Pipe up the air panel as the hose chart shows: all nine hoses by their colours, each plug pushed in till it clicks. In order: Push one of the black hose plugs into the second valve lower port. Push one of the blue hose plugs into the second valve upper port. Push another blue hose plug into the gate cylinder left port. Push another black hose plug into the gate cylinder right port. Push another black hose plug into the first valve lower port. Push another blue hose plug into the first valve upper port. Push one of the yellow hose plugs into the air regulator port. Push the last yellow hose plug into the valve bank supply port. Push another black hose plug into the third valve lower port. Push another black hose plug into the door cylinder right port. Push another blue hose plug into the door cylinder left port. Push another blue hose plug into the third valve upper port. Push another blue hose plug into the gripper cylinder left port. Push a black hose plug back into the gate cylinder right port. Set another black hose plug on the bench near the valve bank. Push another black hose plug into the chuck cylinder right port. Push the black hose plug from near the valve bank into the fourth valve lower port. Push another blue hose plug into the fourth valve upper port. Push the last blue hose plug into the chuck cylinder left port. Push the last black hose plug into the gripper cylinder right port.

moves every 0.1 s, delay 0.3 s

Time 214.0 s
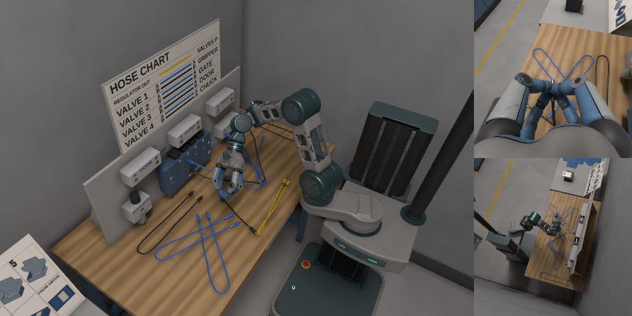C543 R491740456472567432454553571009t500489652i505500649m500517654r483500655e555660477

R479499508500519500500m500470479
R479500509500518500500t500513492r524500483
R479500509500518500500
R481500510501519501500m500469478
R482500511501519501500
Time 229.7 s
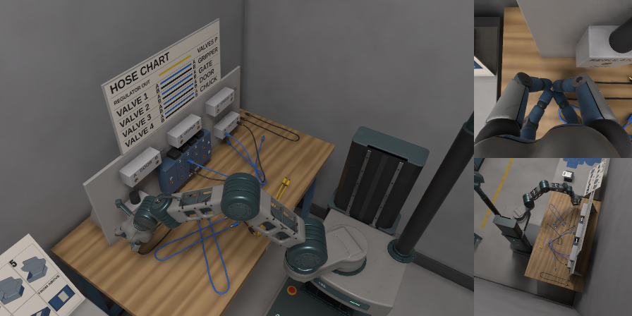C543 R416759425458586527590536526005t500487653i510500652m500511652r489500652e507673396

R500534501t500499500
R500533501i501500500
R501528501
R501521501
R500515499500499500500
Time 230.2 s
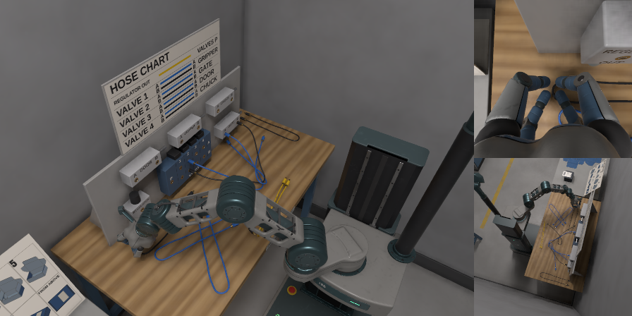C543 R416772426458587527590535526021t500480658i520500658m500520657r480500657e503679397

R499508494500497500500
R498502488500496500500
R497502480500494500500
R497502475500492500500m500502501
R500502471500490500500r498500501
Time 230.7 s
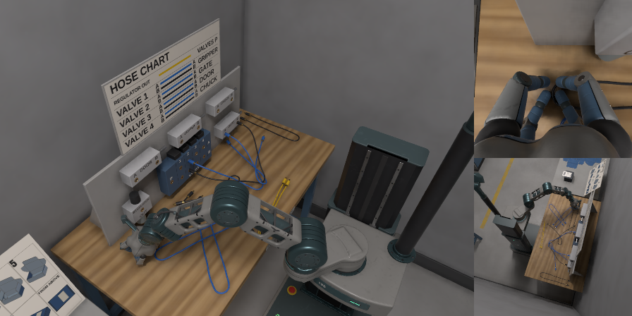C543 R416780425457586527589535528020t500479658i520500657m500519657r481500657e501682397

R504501467499490499500m500503501r497500501
R509501462499490499500
R514502460500489500500m500504501r496500501
R517502458500489500500
R518502458500489499500r496500502
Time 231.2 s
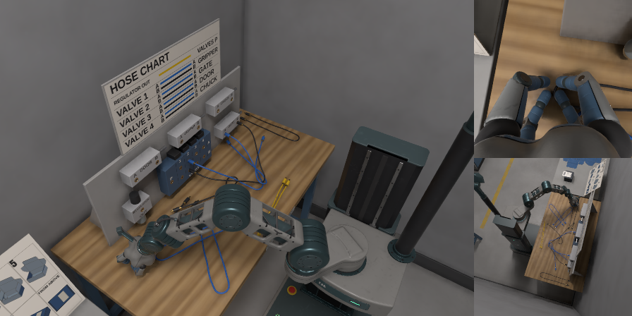C543 R416780411454587520584535541020t500479658i520500657m500519657r481500657e503680391

R517502459499489499500
R518502459499489499500
R522502462500490500500m500503502r496500502
R527502465500490500500
R533502470500491499500
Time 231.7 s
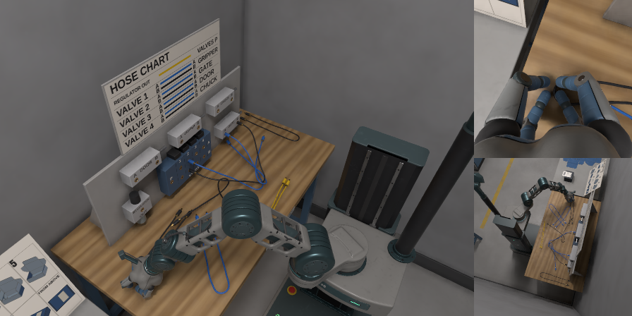C543 R425780387451586509573536558022t500479658i520500657m500520657r480500657e509675383

R536502473499491499500r496500502
R537502474499491499500m500504502
R538503474500491499500
R538503474500491499500r496500501
R538503474500491499500
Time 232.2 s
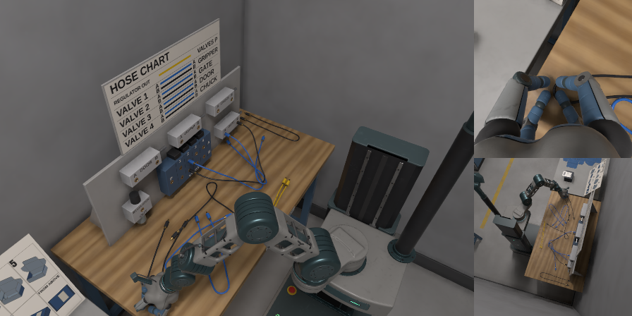C543 R439780373449586502563536569022t500479658i520500657m500520658r480500658e519668376

R538503475500491499500m500504501
R538503475500491498500
R535502476500492498500
R530501479500493499500r495500502
R519495488
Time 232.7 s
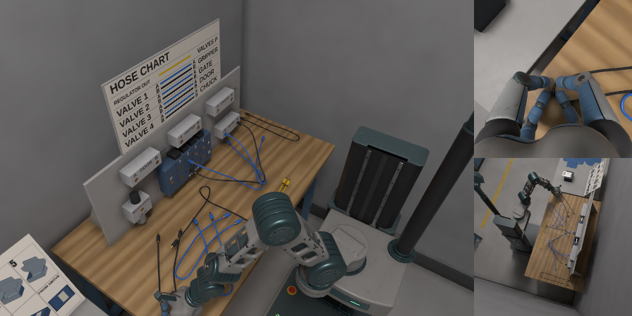C543 R458780360449586494551536578022t500479658i520500657m500520657r480500657e530663371

R507487498499497499500t500494500i506500500m500509501r490500501
R499474508499496499500t500492500i508500500m500508500e517487518
R497466516500495500500m500505499r496500499e523484525
R498466517500495500500m500501499r500500499
R498472514500495499500m500499499
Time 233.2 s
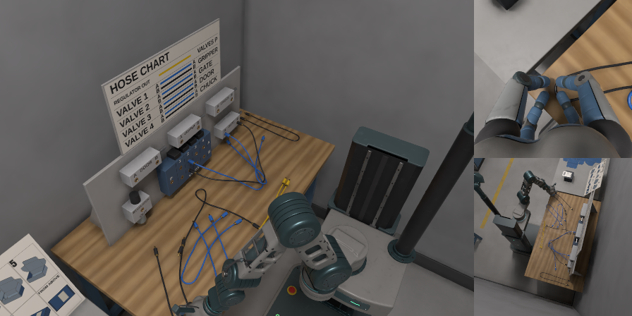C543 R468774354451586488543536583034t500475658i525500657m500528659r471500659e539658372

R499485508
R499495503500499500500
hold
hold
R498500507499497501500
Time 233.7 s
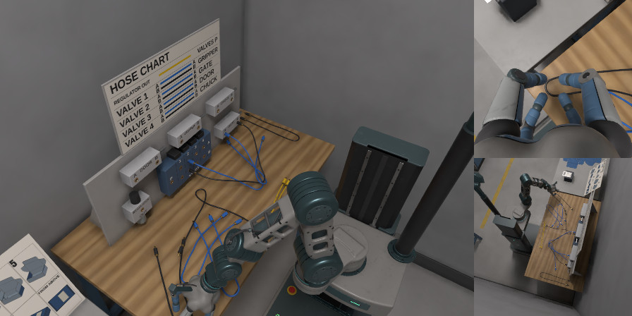C543 R467763360452587485538535585038t500471658i528500658m500529657r471500658e547654380

R496499514499494502500
R492498525498490503500
R489497534497486505500
R487497540496484506500
R487497542496484506500
